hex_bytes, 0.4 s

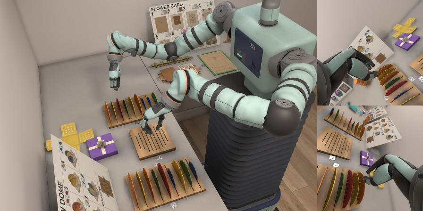R -213 799 1034, 0 100 0, -23 0 -97, 5, tips 13 26 104, 13 50 105, 5 37 62. L -42 704 681, -3 100 -1, 94 3 33, 14, tips 13 -25 104, 18 -51 105, 4 -52 105. Base. Camera 972, -2 66 75, 100 4 0

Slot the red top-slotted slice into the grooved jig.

7FA8017FB800800800FFF8088507F28077CB7F38017FE7EE6FB87FB0B8377FF7E6D947F982F8168007CD80E8007E580E800800800
